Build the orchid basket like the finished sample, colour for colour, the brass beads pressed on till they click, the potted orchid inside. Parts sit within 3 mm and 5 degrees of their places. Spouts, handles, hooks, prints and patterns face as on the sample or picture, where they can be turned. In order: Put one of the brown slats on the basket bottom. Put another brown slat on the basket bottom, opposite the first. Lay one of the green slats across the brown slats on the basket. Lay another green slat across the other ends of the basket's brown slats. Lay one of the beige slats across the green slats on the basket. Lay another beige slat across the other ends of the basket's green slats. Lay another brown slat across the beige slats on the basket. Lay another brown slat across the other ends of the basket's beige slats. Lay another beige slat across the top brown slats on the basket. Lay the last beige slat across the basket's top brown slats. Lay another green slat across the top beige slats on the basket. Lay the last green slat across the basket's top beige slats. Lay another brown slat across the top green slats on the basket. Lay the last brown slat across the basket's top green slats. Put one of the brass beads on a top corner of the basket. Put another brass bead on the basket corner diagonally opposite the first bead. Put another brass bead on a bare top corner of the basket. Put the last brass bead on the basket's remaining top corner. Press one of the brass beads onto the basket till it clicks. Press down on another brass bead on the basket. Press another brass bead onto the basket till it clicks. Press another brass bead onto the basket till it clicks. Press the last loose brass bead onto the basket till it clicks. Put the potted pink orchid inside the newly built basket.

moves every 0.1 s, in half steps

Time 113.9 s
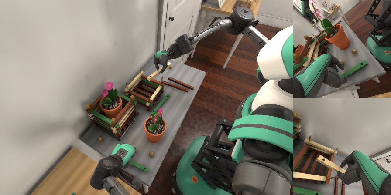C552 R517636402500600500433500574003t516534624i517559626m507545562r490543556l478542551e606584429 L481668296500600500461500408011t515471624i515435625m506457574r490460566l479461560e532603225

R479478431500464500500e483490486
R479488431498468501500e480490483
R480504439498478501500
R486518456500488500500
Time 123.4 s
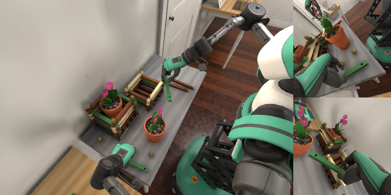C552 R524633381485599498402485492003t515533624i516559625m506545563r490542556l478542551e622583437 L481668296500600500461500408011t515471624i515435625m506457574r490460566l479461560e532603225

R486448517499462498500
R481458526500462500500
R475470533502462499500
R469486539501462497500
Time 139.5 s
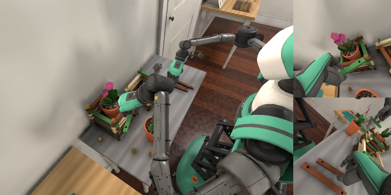C552 R544668410501600499455499411012t515528624i515566626m506544574r490540566l479539560e634611442 L484626333500600501599501487002t515465624i516439625m507455563r490457556l478459551e514611248

L504500546498462501500t503483494e466508584
L504500546498462501500e473482575
L506498545500462500500e478446561
L505498543500462500500e485420556
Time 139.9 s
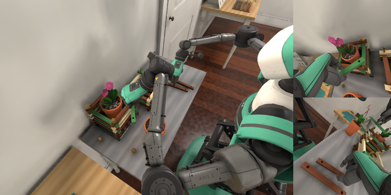C552 R544668410501600499455499411012t515528624i515566626m506544574r490540566l479539560e634611442 L485626342499600500599500515002t516465624i516439625m507455563r490457556l478459551e508608264

L505500541500462500500e491418556
L504498544501462502500e497422560
L504500544500462500500e502430566
L504498544500460500500e507438567
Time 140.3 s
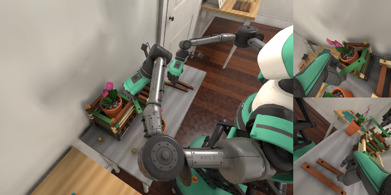C552 R544668410501600499455499411012t515528624i515566626m506544574r490540566l479539560e634611442 L485626351499600500592501539002t516465624i516439625m507455563r490457556l478459551e507591276

L504498544501460502500e511446571
L504500544501462502500e515454570
Re497494499 L505500543500462500500e520460572
L505502543500462500500e524466570
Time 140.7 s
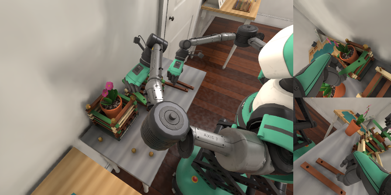C552 R543668410500600499455499411012t515528624i515566626m506544574r490540566l479539560e634610442 L486626360499600500577501563002t516465624i516439625m507455563r490457556l478459551e509581291

L504508546500462500500e526478576
L503508553501464502500e530484581
L507516556501466502500e534494584
L508526549502472499500e531502572
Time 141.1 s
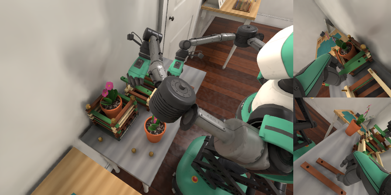C552 R543668410500600499455499411012t515528624i515566626m506544574r490540566l479539560e634611442 L487629371499600499558501582002t516465624i516439625m507455563r490457556l478459551e515578309

L506534539502480499500e524510557
L502532525501488502500e517510534
L501528513e511504521
L500516504
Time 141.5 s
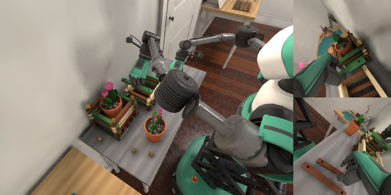C552 R544668410501600499455499411012t515528624i515566626m506544574r490540566l479539560e634611442 L487636377499600499549501587002t516465624i516439625m507455563r490457556l478459551e519579318

L500506500
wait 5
L502498499
hold
hold
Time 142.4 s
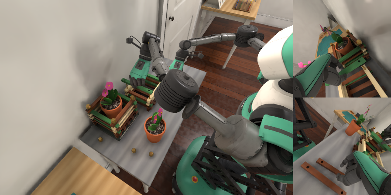C552 R544668410501600499455499411012t515528624i515566626m506544574r490540566l479539560e634611442 L487637377499600500549501587002t516465624i516439625m507455563r490457556l478459551e519579318

hold
L504502500
L508504503501502502500
L506508504
L503510501501502502500
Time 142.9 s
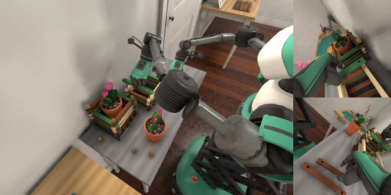C552 R544668410501600499455499411012t515528624i515566626m506544574r490540566l479539560e634611442 L488638378498600500550501587002t516465624i516439625m507455563r490457556l478459551e519579318

L500512500
L499512498
L500514500
L500520500
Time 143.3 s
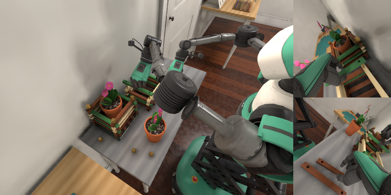C552 R544668410501600499455499411012t515528624i515566626m506544574r490540566l479539560e634611442 L488641378497600500550501587002t516465624i516439625m507455563r490457556l478459551e519581318

L500532500
L502540499
L501538497
L499528498
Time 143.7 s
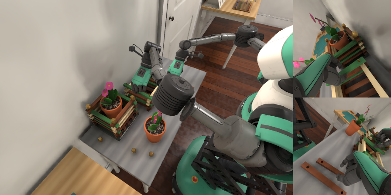C552 R543668410501600499455499411012t515528624i515566626m506544574r490540566l479539560e634611442 L488649378497600500550501586002t516465624i516440625m507455563r490457556l478459551e518584318

L500514500
L500504500
hold
hold
R500490500t500501500 Lt501487496i502513496
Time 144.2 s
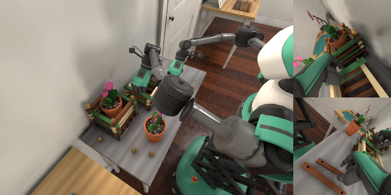C552 R544668410501600499455499411012t515528624i515566626m506544574r490540566l479539560e634611442 L488650378497600500550501587002t516465624i516440625m507455563r490457556l478459551e518585319

R500480500 Lt501496499i501505499
Lt500501500i500499500
R499496498 L502496499t500501500
R500510500 L500486500t500502500i500498500
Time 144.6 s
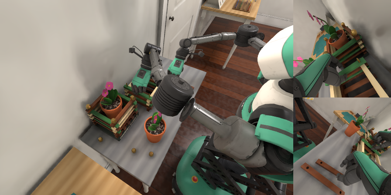C552 R543666410501600499455499411011t515528624i515566626m506544574r490540566l479539560e634610442 L488650378497600500550501587005t516467624i516438625m507455563r490457556l478459551e518585318

R500516500 L499474498t500502500i500498500
R502512499 L500456496500504500500t500503500i499497500e504470489
L502442490500512500500t500504500m500500501r500501501l500500501
L501434482500524500500m500501505r500502503l500500503
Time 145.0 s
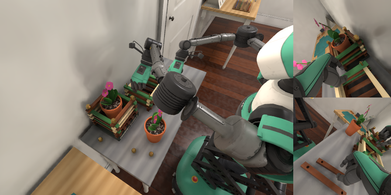C552 R544668410501600499455499411011t515529624i515566626m506544574r490540566l479539560e634611442 L488641377497600500553501584010t515470624i515435625m507455563r490457556l478459551e518580316

R500498500 L502436473500532500500m500501508r500503505l500501503
L500448465499536498500m500500505r500502506l501502505
L501458461499538498500m500500502l500501503
L502470454497540499500m500500502l500500503
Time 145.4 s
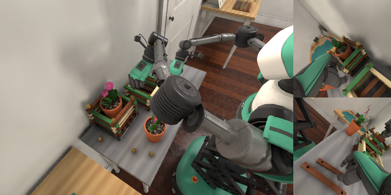C552 R544668410501600499455499411011t515529624i515566626m506544574r490540566l479539560e634611442 L488631371498600501571501571011t515472624i515434626m507456569r490460562l478460556e516572303

L502476449497540499500r500500502l500500502
L502484445499538498500r500500502e491484413
L502490443500538500500m499500502r500500502
L502496443500538500500m499500502r500500502l501500501
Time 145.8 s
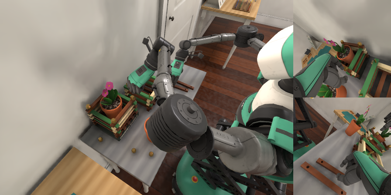C552 R543668410500600499455499411011t515529624i515566626m506544574r490540566l479539560e634611442 L489626359498600501589502545011t515472624i515434626m507457571r490460565l478460558e514569285

L502498445499538498500m500500502
L502500443499538498500m500500502
L502502443499540498500l500501501
L502500443499540498500
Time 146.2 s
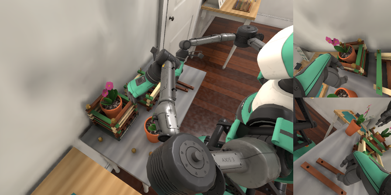C552 R543668410501600499455499411011t515529624i515566626m506544574r490540566l479539560e634611442 L489626347498600501598501517011t515472624i515434626m506457574r490460566l479461559e514573265

L502500443499538498500
L502500443500538500500e522540410
L502502445498538501500
L504500444499540498500
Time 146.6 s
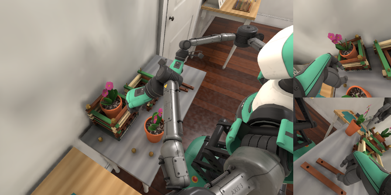C552 R543668410501600499455499411011t515529624i515566626m506544574r490540566l479539560e634611442 L490626336499600501600502493011t515472624i515434626m506457574r490460566l479461560e519582246

L502502445499540498500
L502500443500538500500
L502500443498538501500
L502500443497538499500
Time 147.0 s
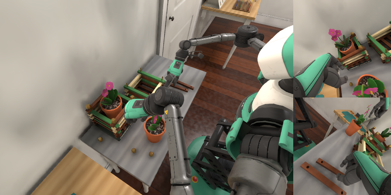C552 R543668410501600499455499411011t515529624i515566626m506544574r490540566l479539560e634611442 L490627324499600501594501465011t515472624i515434626m506457574r490460566l479461560e527598230

L502500443499540498500
L502500443500540500500
L501502441500538500500
L501500436498534501500
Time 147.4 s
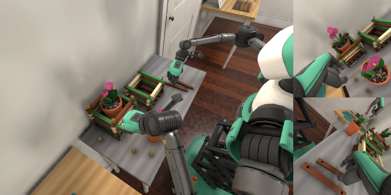C552 R544668410501600499455499411011t515529624i515566626m506544574r490540566l479539560e634611442 L491627311499600501578501438011t515472624i515434626m506457574r490460566l479461560e538613222

L501500432498528501500
L502502443499518498500
L502502460499510498500
L499500478
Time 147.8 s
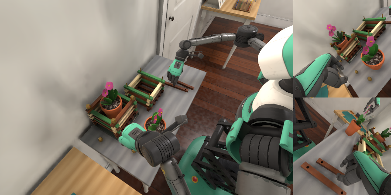C552 R544668410501600499455499411011t515529624i515566626m506544574r490540566l479539560e634611442 L492627299499600501568501427011t515472624i515434626m506457574r490460566l479461560e547622219

hold
hold
hold
hold
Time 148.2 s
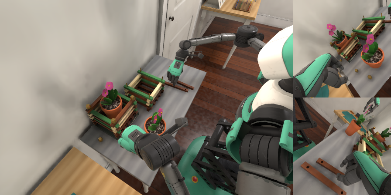C552 R544668410501600499455499411011t515529624i515566626m506544574r490540566l479539560e634611442 L491627298500600500568500427011t515472624i515434626m506457574r490460566l479461560e547622219

R500514500
R500530500
R500536500
R500528500
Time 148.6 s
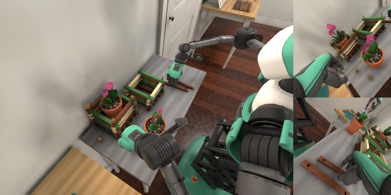C552 R543674410501600499455499411011t515529624i515566626m506544574r490540566l479539560e633613442 L491627298500600500568500427011t515472624i515434626m506457574r490460566l479461560e547622219

R502516499
hold
hold
hold
Rt500505500i500494500
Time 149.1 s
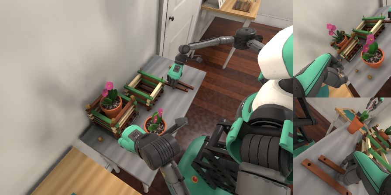C552 R544675410501600499455499411011t515529624i515566626m506544574r490540566l479539560e633614442 L491627298500600500568500427011t515472624i515434626m506457574r490460566l479461560e547622219

hold
Rt500505500i500494500
Rt500505500i501494500
Rt500504498i501494498m500500499r500500499
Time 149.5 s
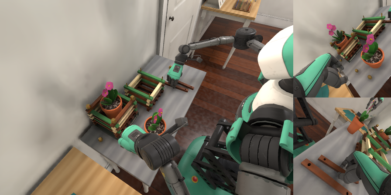C552 R544675410500600499455499411004t515533625i516560626m506544574r490540566l479539560e633614442 L491627298500600500568500427011t515472624i515434626m506457574r490460566l479461560e547622219

Rt501511496i502488495m500500497r500500498l500500498
Rt502518493i503482492r500500497l501500497
Rt502519493m500500497r500500497
Rm500500497r500500497l501501497
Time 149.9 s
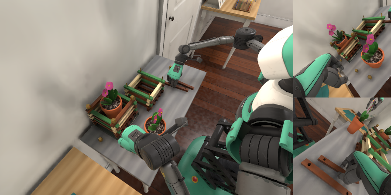C552 R544675410501600499455499411003t515533624i516559625m507544571r491540563l479539557e633614442 L491627298500600500568500427011t515472624i515434626m506457574r490460566l479461560e547622219

Rt502518494m500500497r500500497
R500492500m500500497r500500497l500500498
R500480500m500500497r500500497l500500498
R500462500500502500500
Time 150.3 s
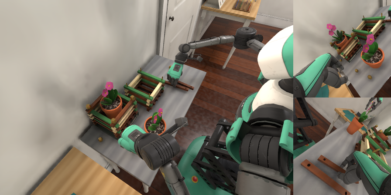C552 R544673410501600499455499411003t515533624i516559625m507544568r491540560l479540554e633613442 L491627298500600500568500427011t515472624i515434626m506457574r490460566l479461560e547622219

R500446500500508500500m500500497r500501497l500501498
R500436500500518500500
R500438500500528500500m500500497l500501498e524468505
R500444500500534500500m500500497r499501499
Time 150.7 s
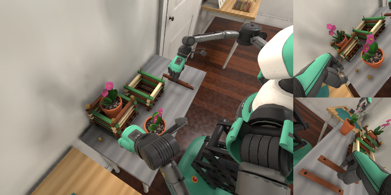C552 R543662410500600499444499417003t515533624i516559625m507544565r491541557l479541552e637608443 L491627298500600500568500427011t515472624i515434626m506457574r490460566l479461560e547622219

R500450500500536500500
R499452498500536500500
R497452497500536500500m500501500r500502499
R496454495500538500500
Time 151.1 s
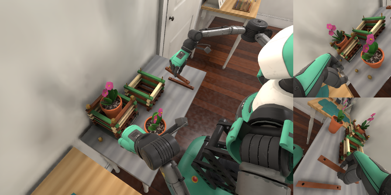C552 R543650409501600499422500437003t515533624i516559625m507545563r490542556l478541551e642603444 L491627298500600500568500427011t515472624i515434626m506457574r490460566l479461560e547622219

R493454494501538502500
R490454491501538502500
R486458487498536501500e497472499
R480462483498536501500e486468497
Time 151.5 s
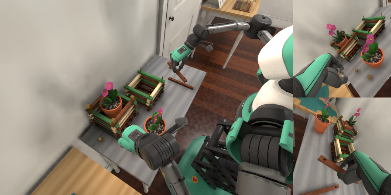C552 R541642408500600499410499457003t515533624i516559625m507545563r490543556l478541551e643598443 L491627298500600500568500427011t515472624i515434626m506457574r490460566l479461560e547622219

R476466480500538500500
R472470475500538500500
R469480472500538500500 L502500499
R466486471500536500500
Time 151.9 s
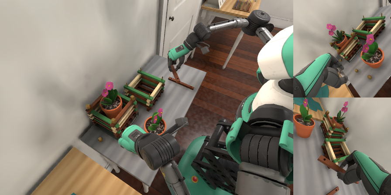C552 R534636402500600500401500487003t515533624i516559625m507545563r490543556l478541551e637593442 L492627298500600500568500427011t515472624i515434626m506457574r490460566l479461560e547622219

R464492472500536500500
R464494472500538500500
R463498470501538502500
R465502469501538502500e440474478
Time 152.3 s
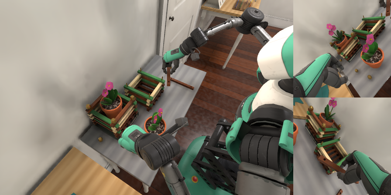C552 R528635397500600500401500510003t515533624i516559625m507545563r490543556l478541551e626589439 L492627298500600500568500427011t515472624i515434626m506457574r490460566l479461560e547622219

R465504469500538500500
R463504470498538501500
R463504470498538501500
R463504470500534500500
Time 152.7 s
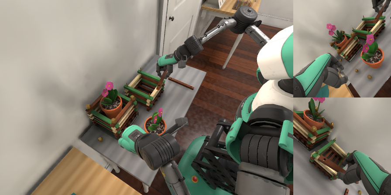C552 R520636390500600500407500537003t515533624i516559625m507545563r490543556l478541551e613585433 L492627298500600500568500427011t515472624i515434626m506457574r490460566l479461560e547622219

R462504468500530500500
R463504470501522502500
R470504476501512502500
R480502484500506500500
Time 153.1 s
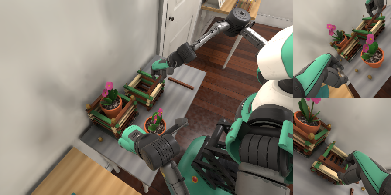C552 R513637384499600500414499552003t515533624i516559625m507545563r490543556l478541551e602584426 L491628298500600500568500427011t515472624i515434626m506457574r490460566l479461560e547622219

R490500491500502500500
hold
hold
hold
R500506500502500499500e498494496
